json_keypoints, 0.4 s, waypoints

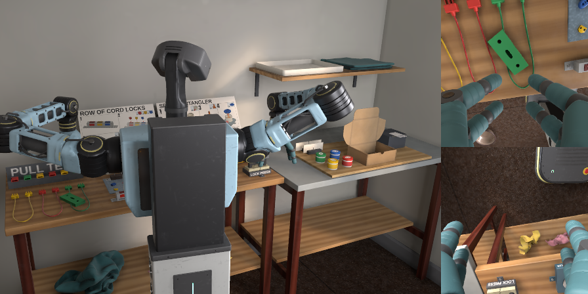R 259 -397 968, 0 0 -100, 0 100 0, 112, tips 19 -66 131, 19 66 131, -19 66 131, -19 -66 131. L 459 332 941, 0 0 -100, 0 -100 0, 28, tips 19 23 131, 19 -22 131, -19 -22 131, -19 22 131. Base. Camera -1115 182 1540, 91 -24 -33, -25 -97 1
{"right": {"points": [259.0, -397.5, 1088.4, 258.7, -463.2, 968.2, 258.6, -331.5, 968.5], "thumb": [18.6, -65.8, 131.2], "index": [18.6, 65.7, 131.2], "middle": [-18.6, 65.7, 131.2], "ring": [-18.6, -65.7, 131.2]}, "left": {"points": [458.7, 332.1, 1061.4, 458.6, 308.3, 941.3, 458.8, 356.7, 941.5], "thumb": [18.6, 22.7, 130.7], "index": [18.6, -21.9, 130.8], "middle": [-18.6, -21.7, 130.8], "ring": [-18.6, 22.2, 130.5]}, "base": [0.0, 0.0, 0.000]}

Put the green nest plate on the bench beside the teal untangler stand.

{"right": {"points": [258.5, -397.4, 1088.5, 258.4, -463.0, 968.4, 258.3, -331.3, 968.6]}, "left": {"points": [472.5, 342.2, 1001.8, 488.0, 309.0, 881.9, 456.9, 375.3, 881.8], "thumb": [18.6, 34.8, 130.7], "index": [18.6, -34.4, 130.9], "middle": [-18.6, -34.8, 130.9], "ring": [-18.6, 34.6, 130.7]}}
